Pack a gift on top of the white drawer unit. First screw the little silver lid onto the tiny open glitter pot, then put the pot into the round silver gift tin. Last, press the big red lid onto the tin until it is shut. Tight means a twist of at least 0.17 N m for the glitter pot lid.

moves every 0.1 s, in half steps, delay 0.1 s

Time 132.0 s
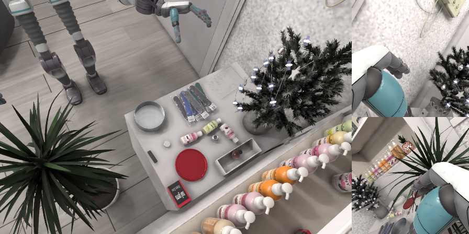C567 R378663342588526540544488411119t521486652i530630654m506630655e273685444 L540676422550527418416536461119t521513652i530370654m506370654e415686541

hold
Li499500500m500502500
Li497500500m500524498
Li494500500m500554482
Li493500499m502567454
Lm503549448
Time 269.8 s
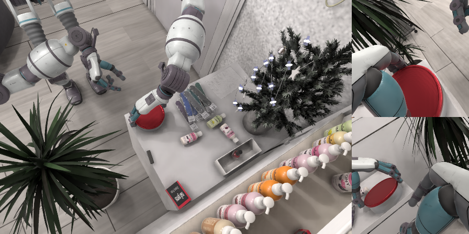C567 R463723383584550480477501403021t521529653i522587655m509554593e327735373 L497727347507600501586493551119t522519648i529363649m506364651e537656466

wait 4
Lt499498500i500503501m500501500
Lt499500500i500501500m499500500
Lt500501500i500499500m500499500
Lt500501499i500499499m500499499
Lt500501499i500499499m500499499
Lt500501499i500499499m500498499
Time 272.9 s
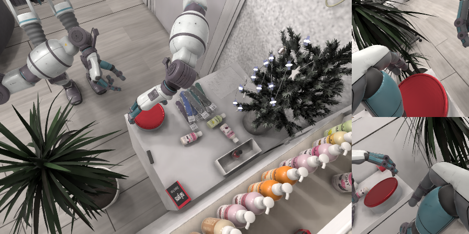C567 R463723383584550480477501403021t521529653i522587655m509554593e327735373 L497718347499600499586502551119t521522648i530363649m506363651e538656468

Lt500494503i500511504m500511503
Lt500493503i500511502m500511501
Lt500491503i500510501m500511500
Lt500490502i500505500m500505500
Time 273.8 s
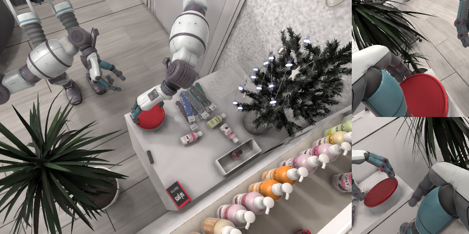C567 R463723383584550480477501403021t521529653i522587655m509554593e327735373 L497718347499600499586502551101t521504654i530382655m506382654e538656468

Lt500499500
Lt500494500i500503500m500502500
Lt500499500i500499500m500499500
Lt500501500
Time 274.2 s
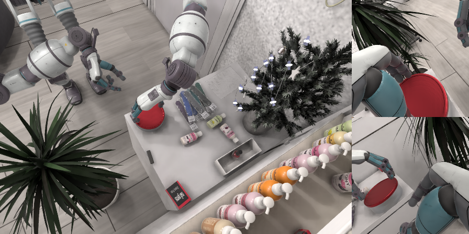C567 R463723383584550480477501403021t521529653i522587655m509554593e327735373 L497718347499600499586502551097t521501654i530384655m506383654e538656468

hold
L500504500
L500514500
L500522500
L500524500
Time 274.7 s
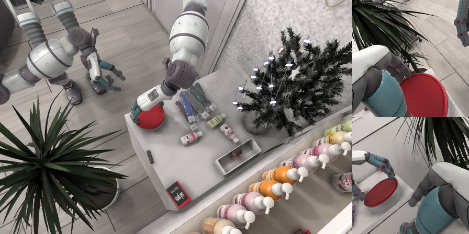C567 R463723383584550480477501403021t521529653i522587655m509554593e327735373 L497719347499600499586502551099t521502654i530383655m506382654e537656468

L500522500
L500526500
Lt500498500
L501526502
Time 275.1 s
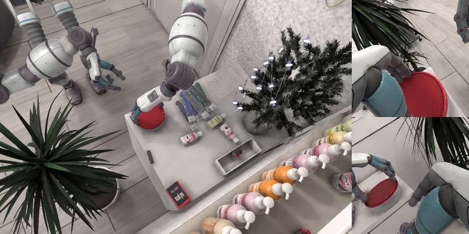C567 R462723383584550480477501403021t521529653i522587655m509554593e327735373 L497721347499600498586502551100t522504653i530383655m506383654e537657467

Lm499498501
L502528503t499496500
Lm499497501
L501530502m499497502
Lt500495501
Li500500499m499497502
Lt500494501
L501530502m499496501
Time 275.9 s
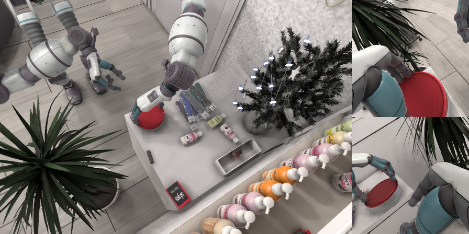C567 R462723383584550480477500403021t521529653i522587655m509554593e327735373 L497721347499600498586502551101t521504653i530382655m506383654e537657468

Lt499493501i500499500
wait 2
L502500499t499493502m499496502
L501494502
L500474503498500501500t500496501
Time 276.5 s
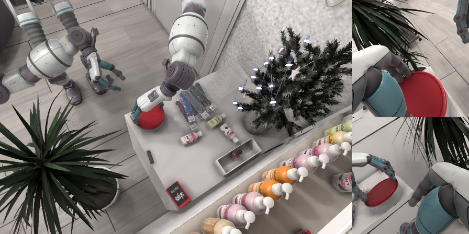C567 R463723383584550480477501403021t521529653i522587655m509554593e327735373 L497721347499600499586501551098t521499654i530382654m505380656e537657468

L499446508496500498500t501505499i500499500m500500499
L499426518485500491500t501506499m501501499e511464540
L500426528477500487500t501507499i500497501m501500499
L502434534472500484500
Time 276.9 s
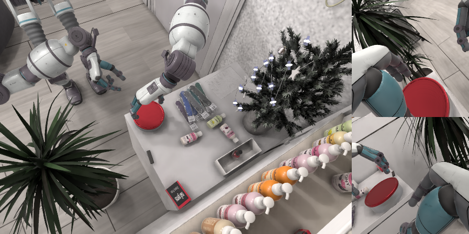C567 R463723383584550480477501403021t521529653i522587655m509554593e328735373 L497710349503600492586501551101t521502654i530381654m506379655e538653472

L500442536472500484500i500499500
L500446533472500484500t500503500i500499500m500498500
L500450533472502484500t500503500
L501456530476502486500t500503500i500497500m500497500
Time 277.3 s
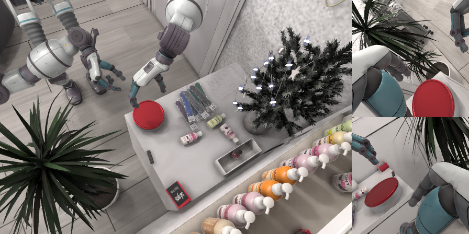C567 R463723383584550480477501403021t521529653i522587655m509554593e327735373 L498697355515595472586501551108t521506653i530378655m506378655e540647488

L501462527480500488500
L500468523481500489500t500502500
L501474517485500491500t500501500
L500480513489500493500
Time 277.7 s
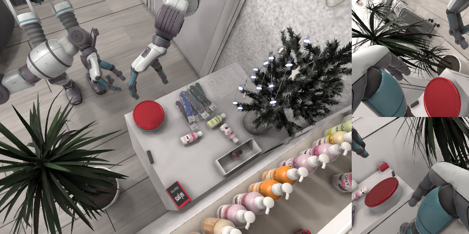C567 R463723383584550480477501403021t521529653i522587655m509554593e327735373 L498690360523588459586501551112t521509653i530376655m506376655e539643501

L500486510492500496500
hold
hold
hold
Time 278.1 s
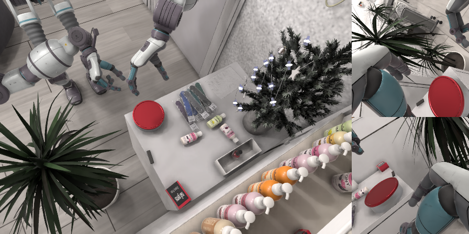C567 R463723383584550480477501403021t521529653i522587655m509554593e327735373 L498686362526585454586501551113t521509653i530375655m506376655e538641505

hold
hold
hold
hold
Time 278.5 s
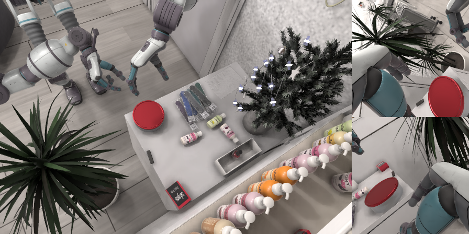C567 R463723383584550480477501403021t521529653i522587655m509554593e327735373 L498686362526585454586501551113t521509653i530375655m506376655e538641505

hold
hold
hold
hold
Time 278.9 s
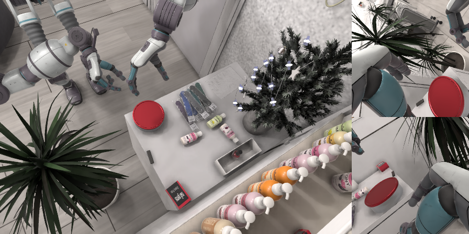C567 R463723383584550480477501403021t521529653i522587655m509554593e327735373 L498686362526585454586501551113t521509653i530375655m506376655e538641505

done
